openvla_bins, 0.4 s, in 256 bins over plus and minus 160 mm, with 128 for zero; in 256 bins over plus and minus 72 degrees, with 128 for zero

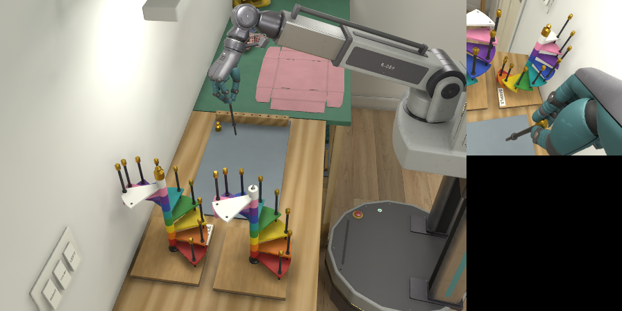R -10 -164 1351, 17 80 57, -76 48 -44, 4, tips 15 38 122, 23 55 121, 6 58 123, -8 29 64, -17 31 56. Base. Camera 1966, -4 -74 -67

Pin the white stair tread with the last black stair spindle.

133 152 62 125 130 126 0 128 128 128 128 128 128 128 128 128 128 128 128 128 128 128 128 128 128
